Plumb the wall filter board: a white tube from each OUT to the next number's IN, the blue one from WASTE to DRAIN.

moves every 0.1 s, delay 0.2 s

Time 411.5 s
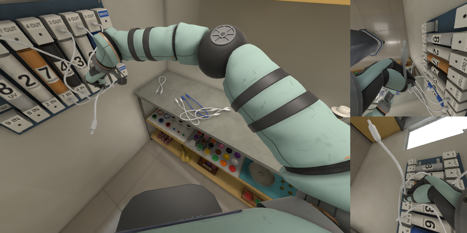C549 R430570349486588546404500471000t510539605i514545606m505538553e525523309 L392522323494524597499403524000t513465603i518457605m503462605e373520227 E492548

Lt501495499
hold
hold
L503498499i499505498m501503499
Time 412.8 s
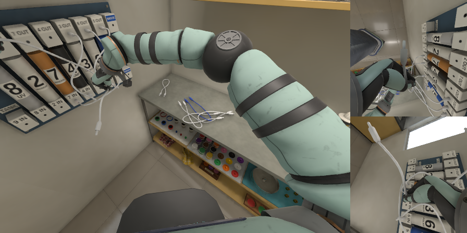C547 R437571352489588547403500476000t510539605i514545606m505538553e530523308 L398523329499524597500403524000t513465604i517458605m504462605e373520234 E495546

hold
hold
hold
hold
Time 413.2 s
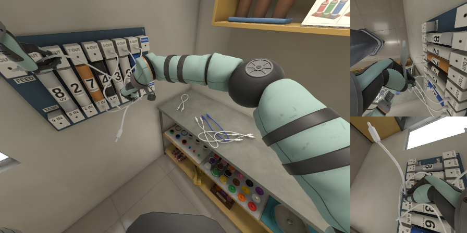C542 R456573359496588548400500491000t510539605i514545606m505538553e541525302 L414525342514524596504403523000t513465604i517458605m504462605e375523252 E504540

hold
R501499498
L500499500
L490506511
L479515522500501501500
L475519527501502501500t501493498i500506498m500503498
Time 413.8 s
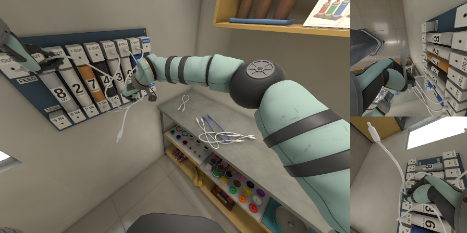C541 R457573359496588548400500491000t510539605i514545606m505538553e541526302 L413525343514524596504403523000t513465604i517458605m504462605e375523252 E504540

L475518527t501491497i500507498m500504498
L477514523501501501500t501490496i499508497m500504498
L482509519t501488495i499510496m500504498
L486503515t502486494i499511495m501504497
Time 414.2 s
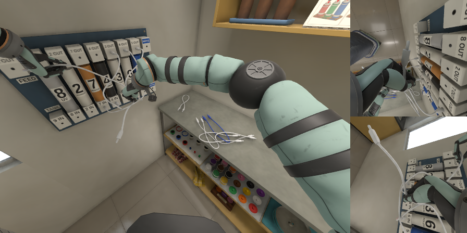C541 R457573359496588548400500491000t510539605i514545606m505538553e541526301 L402534355516523596505403523000t513464604i518458606m504463605e375524254 E504540

L491500510t502485494i499512495m501505497
Lt502485494i497511495
Li495509496
hold
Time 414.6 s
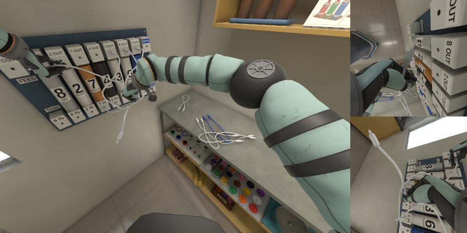C541 R457573359496588548400500491000t510539605i514545606m505538553e542525301 L396536362517523596506403522000t514463603i522461605m506463605e376526258 E504540

Li496510495
Li498512495
hold
hold
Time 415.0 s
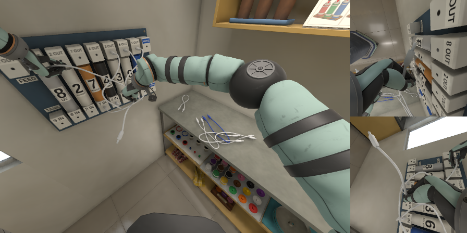C541 R457573359496588548400500491000t510539605i514545606m505538553e542525301 L396536362517523596506403522000t513463604i518458605m506463605e376526258 E504540

hold
Lt502483493
hold
hold
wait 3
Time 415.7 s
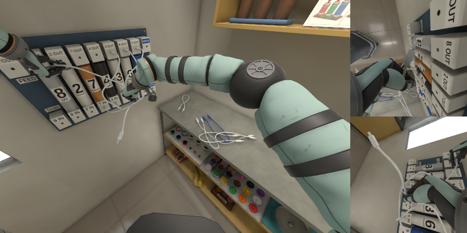C541 R457573359496588548400500491000t510539605i514545606m505538553e541525301 L396536362517523596506403522000t513465604i515459605m505465604e376526258 E504540

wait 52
R503496497500499500500 L503498497
R513487488498495497500 L510495489
R524478477497490494500 L519492479
R529473472497487493500 L524491474
R529472472496487492500 L526492474499501499500
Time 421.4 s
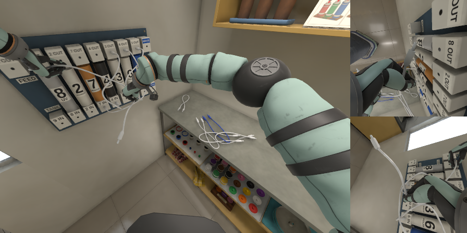C542 R460570356496589546401503486000t510539605i514545606m505538553e548521301 L399535359516523596506403522000t513465604i515459605m505465604e376525255 E504540

R528473473495487492500 L526499477496504498500
R527474473495487492500 L526507480492507496500
R527474474495488492500 L529515483489511493500
R527473474495488492500 L532521484486513492500
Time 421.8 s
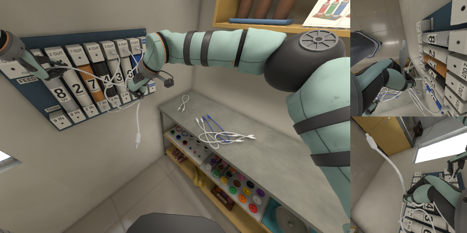C541 R471560346497591542406512469000t510539605i514544606m505538553e555514300 L408534350519525595505403524000t513465604i515459605m505465604e375524253 E504540

R528472473495487492500 L533523483485514492500
R529473473496487492500 L534522483485515491500
R528473473496487492500 L534523483484515491500
R528472472495487492500 L534524484484515491500
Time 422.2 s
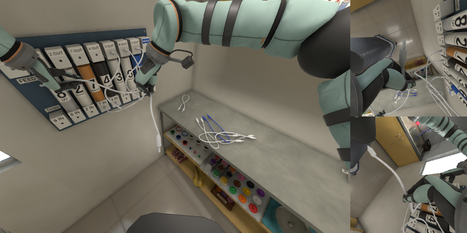C541 R483549335501593536415520451000t510539605i514544606m505538553e563506295 L422543342539539584501409542000t513465604i515459605m505465604e375525254 E504540

R528473473495487492500 L534524484485514491500
R527474473495487492500 L534524484485514492500
R527473473495487492500 L533524485485515492500
R528473473495487492500 L533524485485515491500e507509524
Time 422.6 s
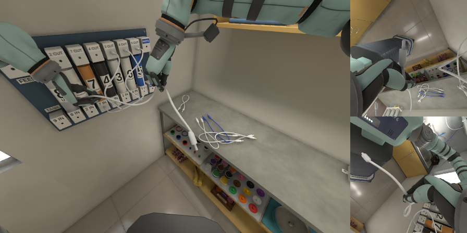C541 R495538324505595532429526434000t510539605i514544606m505538553e568499290 L438555335561549562500422562000t513465604i515459605m505465604e376528261 E504540

R528473473496487492500 L534524484485514491500e508511525
R527474473496488492500 L535524484485514492500
R525476475496489493500 L534525484485514492500t501488495i502509497m499501499
R522480478496490494500 L535526484485514491500t501492497i502506498m499500500
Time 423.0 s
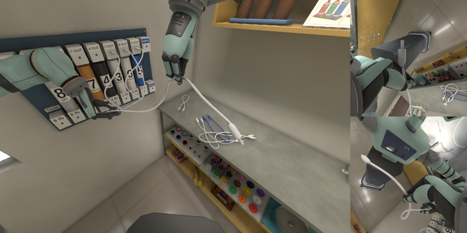C541 R506526313510596528447529420000t510539605i514544606m505538553e572493284 L453566327579551534506438578000t513465604i515459605m505465604e379532272 E504540

R515485485497493495500 L537526484485514492500
R509491491498496497500 L538525484485515493500t501491497i500507497m499501499
R505495495 L538523483486515495500t501489496i499508497m500502499
R503498497499499499500 L539520483488514497500t501488495i499510496m500503498
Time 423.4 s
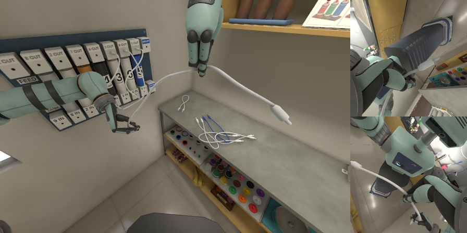C541 R516518304515596525462529412000t510539605i514544606m505538553e574488278 L471580319590544500520458589000t513465604i517458605m504464605e388546290 E504540

L539516483490513500500t502487495i499511495
L538513483491512503500t502485494i499513495m500504498
L537510484493511505500t502487495i498511495m501503498
L537506484495511507500t501493497i498507497m501501499e543502523
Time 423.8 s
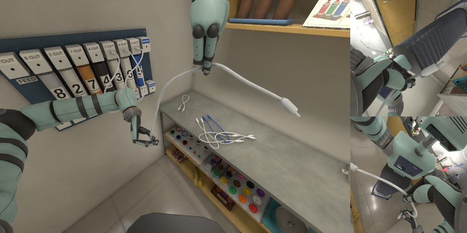C541 R516517303515596524463528411000t510539605i514544606m505538553e574488277 L486588312589538476536472589000t512463604i518458605m504464604e399554300 E504540

R501498498 L537502485497511510500t501495498i499506497
L537499485499511512500
L539497484501511513500
L541497483501512515500t501493497i498508497
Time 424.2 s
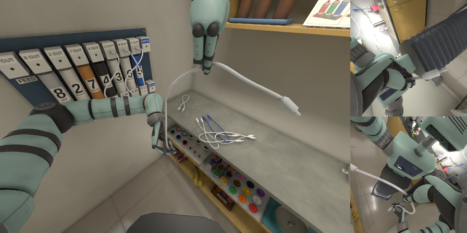C541 R516517303515596524463528411000t510539605i514544606m505538553e574488277 L502591305578545457554486583000t513463604i518458606m504464604e418555310 E504540

L541496483501512516500t501491497i498509497m500502499
L539496483501511515500
L524497489501507509500t500500499i500501499m499493501
L507498495t500516501i500485501m499477503
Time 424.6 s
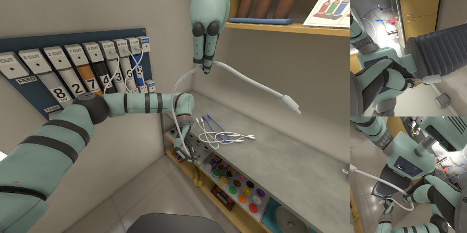C542 R516517303515596524463528411000t510539605i514544606m505538553e574488277 L519591298557560444571500571000t513463604i518457606m504464604e445550315 E504540

Lt500527501i501476500m499471502
Lt500526501i500476500m500473500
Lt500517500i500483499m500484499
hold
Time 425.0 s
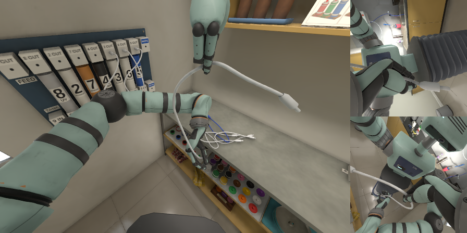C541 R516517303515596524463528411000t510539605i514544606m505538553e573488277 L525591295548565441575505566016t513475605i518447607m503446607e455548315 E504540

R501499498 Li500497499
hold
L500499499
L498498501
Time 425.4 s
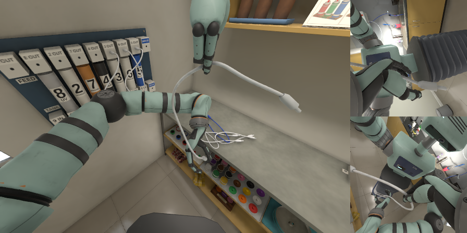C541 R516517303515596524463528411000t510539605i514544606m505538553e574488277 L525591295548565441575505566049t513492605i518430606m503430606e455548314 E504540

L492494508
L486490515
L484488516
L486490514
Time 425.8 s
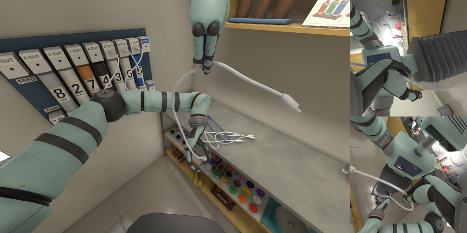C541 R516517303515596524463528411000t510539605i514544606m505538553e573488277 L524590297548565441575505566050t513492605i518430605m503430606e454548315 E504540

L491493509
L496495504
L498497501
hold
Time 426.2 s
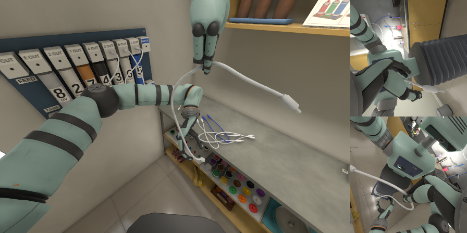C542 R516517303515596524463528411000t510539605i514544606m505538553e574488277 L518586303548565441575505567050t513492605i518430605m503430606e452544315 E504540

L499499499
hold
hold
hold
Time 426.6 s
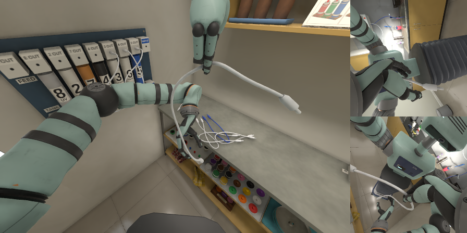C541 R516517303515596524463528411000t510539605i514544606m505538553e573488277 L517586304548565441575505566050t513492605i518430605m503430606e451543315 E504540

hold
hold
R498499498 L498499499
hold
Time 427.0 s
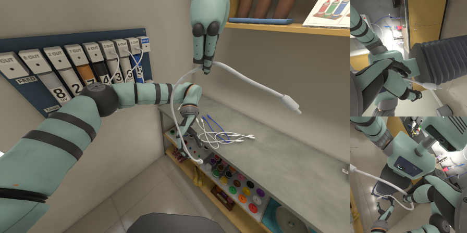C541 R516517303515596524463528411000t510539605i514544606m505538553e574488277 L517586304548565441575505566050t513492605i518430605m503430606e451543315 E504540

hold
L499499498
hold
hold
